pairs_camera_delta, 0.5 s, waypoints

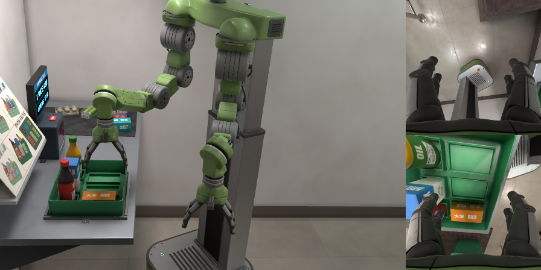R -362 98 1639, -8 90 42, 97 -2 24, 126, tips 19 -73 147, 18 72 148, -18 71 148, -18 -71 148. L 19 276 1366, -8 90 44, -99 -12 7, 126, tips 18 74 147, 18 -74 147, -18 -74 147, -18 74 147. Base. Camera 968, 8 -90 -44

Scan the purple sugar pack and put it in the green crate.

R: position x=-67 y=-121 z=+139 rotation rx=+1.6 ry=-7.2 rz=-3.9 thumb thumb_x=+0 thumb_y=+0 thumb_z=+0 index index_x=+0 index_y=+1 index_z=-1 middle middle_x=+0 middle_y=+2 middle_z=-1 ring ring_x=+0 ring_y=-1 ring_z=+0 | L: position x=+0 y=+0 z=+0 rotation rx=+0.0 ry=+0.0 rz=+0.0 | base forward=+0 left=+0 turn_left=+0.0
